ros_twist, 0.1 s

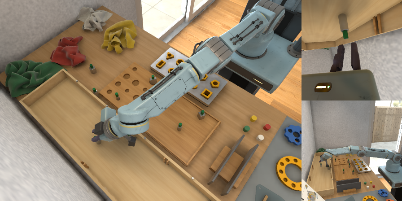R 886 -153 83, 53 -51 -67, 69 72 0, 19. Base. Camera 918 157 737, -35 -36 -87, -68 73 -3

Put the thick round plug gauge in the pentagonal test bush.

twist: {linear: {x: -0.021, y: 0.002, z: -0.043}, angular: {x: 0.00, y: 0.00, z: -0.09}}
gripper: {position: 0.019}
cmd_vel: {linear: {x: 0.000, y: 0.000}, angular: {z: 0.00}}
